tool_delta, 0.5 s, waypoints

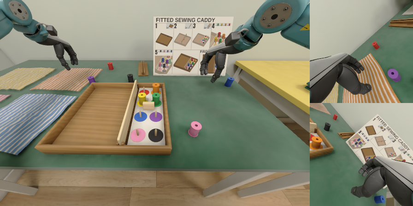R 212 191 377, -1 100 0, -21 0 98, 47, tips 15 16 125, 21 78 126, 4 78 125. L -396 191 486, 0 100 0, 9 0 -100, 47, tips 15 -16 125, 21 -77 126, 4 -78 126. Base. Head 0 42. Camera 1070, 0 67 74, 100 0 0

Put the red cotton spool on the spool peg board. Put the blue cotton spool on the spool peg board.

R432488502500500509501t500500500i500500500m500500500 L500500500500500500501t500500500i500500500m500501500 B501500499
